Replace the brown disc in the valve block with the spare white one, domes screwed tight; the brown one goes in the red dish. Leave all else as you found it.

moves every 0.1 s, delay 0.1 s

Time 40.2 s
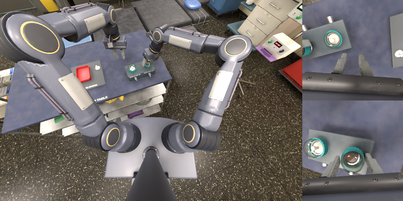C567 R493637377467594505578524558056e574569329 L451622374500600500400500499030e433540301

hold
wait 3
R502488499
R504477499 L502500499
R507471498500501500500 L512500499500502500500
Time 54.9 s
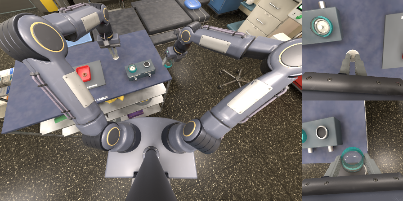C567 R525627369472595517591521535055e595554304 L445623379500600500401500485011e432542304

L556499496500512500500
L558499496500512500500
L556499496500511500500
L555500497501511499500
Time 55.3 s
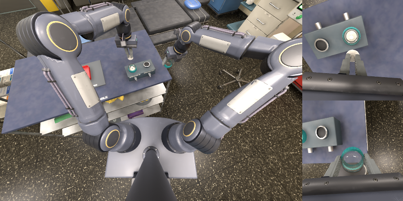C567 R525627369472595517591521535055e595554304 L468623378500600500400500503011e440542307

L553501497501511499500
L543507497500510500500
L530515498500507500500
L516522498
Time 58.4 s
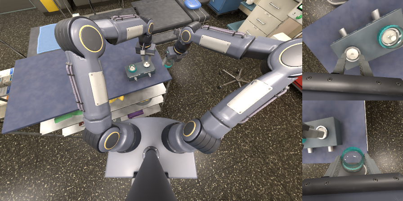C567 R525627369472595517591521535055e595554304 L491632378500600500402500519030e453548314

L482472497500498500500
L465480497500495500500
R494499500499498498500 L452488496500493500540
R484500503498496495500 L447491496500492500540
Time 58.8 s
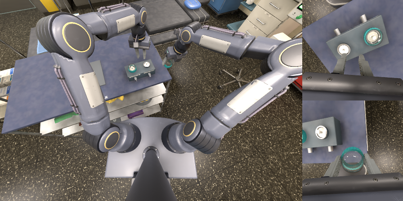C567 R525627369472595516591521535055e595554304 L481622377500600500401500514030e448543310

R473500506497494492500 L445491496500492500540
R465500509496492490500 L444492496500492500540
R461500509495491489500 L445492495500492500540
R459501510495490488500 L445492495500492500540
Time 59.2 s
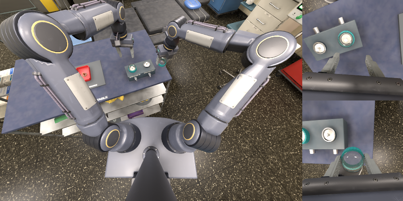C567 R514627372482598509589512543055e585557314 L458619375500600500400500503071e437540303

R460500510495490488500 L445491495500493500532
R463500509496491489500 L447492495500493500500
R467501508497491492500 L446491495500492501500
R473502507499491496500 L447492496500492501500
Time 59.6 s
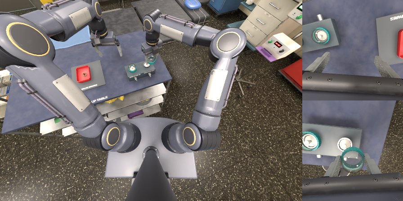C567 R498628376498600500584501555055e563563327 L436616373501600500400501492110e430538297

R482502505500493499500 L453492496500493500500
L464494496500495500500
L477496497500497501500
L492498499
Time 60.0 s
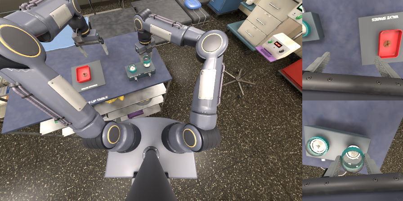C567 R491628378501600500579500561055e553566330 L417613372501600500401501483110e425539294

hold
L501499499
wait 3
R502499499 L502499499
hold
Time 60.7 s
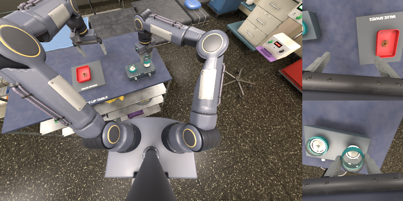C567 R491628378500600500579500561055e554566330 L416613372500600500402500483110e424539294

hold
hold
R501510499500498500500 L501499499
R501520498500496500500
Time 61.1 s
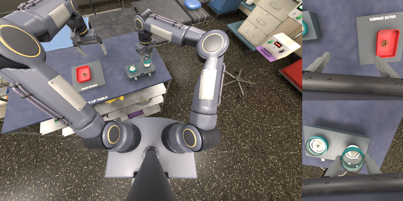C567 R492628378500600500579500561055e554566330 L416613372500600500402500483110e424539294

R501521499
R501514499500498501500
R501509499
R501507498501503500500
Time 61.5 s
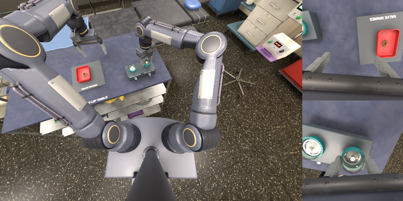C567 R492636378500600500577500564055e555569332 L417613372500600500402500483110e424539294

R500505499501523500500e498501501
R501502499500544500500e496498499
R501502499500555500500
R501502499500558500500
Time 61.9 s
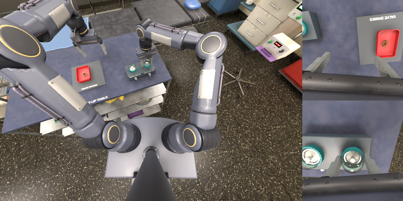C567 R492637378500600500593500538055e554568332 L416613372500600500402500483110e424539295

R501502499500559500500
R501502499500559500500
R501502499500558500500
R500502499500559500500
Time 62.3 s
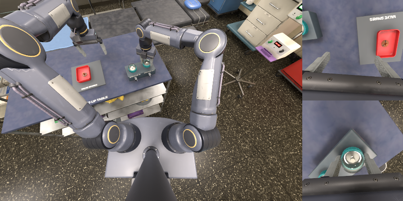C567 R492637378500600500591500458055e552564329 L416613372500600500402500483110e424539295

R500502499500559500500e494495497
R500502499500559500500
R500502499500559500500
R501502499500558500500
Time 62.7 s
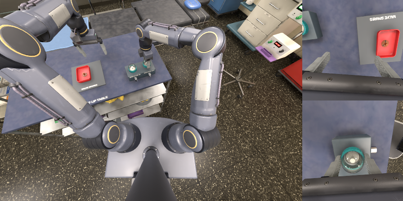C567 R492638378500600500528500404055e549561327 L416613372500600500402500483110e424539295

R500502499500558500500
R500502499500558500500
R500502499501560500500
R500502499500559500500
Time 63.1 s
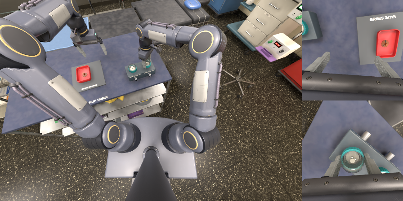C567 R492638378500600500448500414055e545558324 L416613372500600500402500483110e424539295

R500502499500559500500
R501502499500557500500
R501502499500557500500
R501502499500559500500e489498495
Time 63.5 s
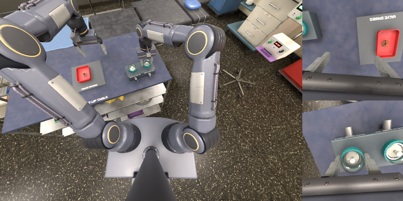C567 R492638378500600500402500481055e540555321 L416613372500600500402500483110e424539295

R501502499500559500500
R500502499500559500500
R501502499500560500500
R501502499500558500500
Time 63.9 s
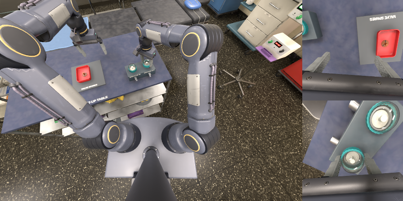C567 R492638378500600500420500561055e536553318 L416613372500600500402500483110e424539295

R501502499500558500500
R501502499500559500500
R501502499500558500500
R501502499500558500500
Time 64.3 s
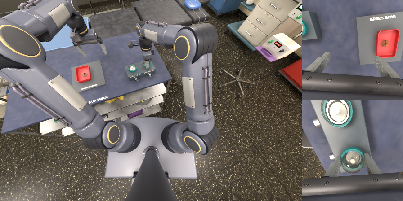C567 R492638378500600500492500600055e530551315 L417613372500600500402500483110e424539295

R501502499500558500500e486501496
R501502499500555500500
R501502499500540500500
R501502499500523500510
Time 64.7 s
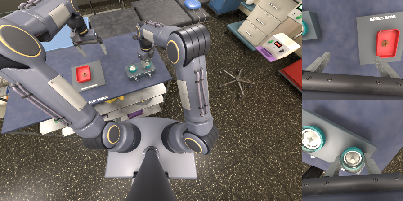C567 R492638378500600500567500574055e524551312 L417613372500600500402500483110e424539295

R501502499500510500509e490503498
R501502499500505500500
hold
R500499499500501500500
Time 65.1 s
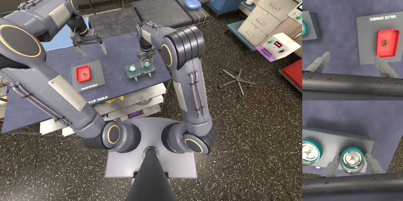C567 R492639378500600500581500558064e521551310 L417613372500600500402500483110e424539295

hold
hold
hold
hold
R501499499500477500500
